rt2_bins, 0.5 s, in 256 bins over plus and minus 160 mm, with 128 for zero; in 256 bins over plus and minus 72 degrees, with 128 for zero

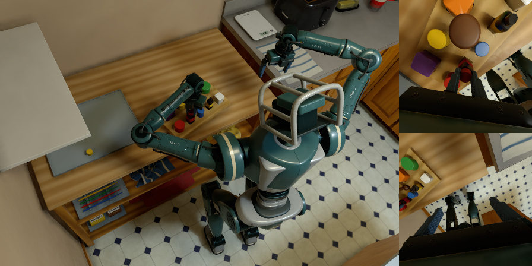R 386 -124 291, 1 0 -100, 0 -100 0, 110. L 382 240 108, 1 -1 -100, -64 -76 0, 24. Base. Camera -404 555 1299, 47 -23 -85, -29 -95 10

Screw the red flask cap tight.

0 128 128 128 128 128 128 0 128 128 129 129 127 39 255 128 128 128
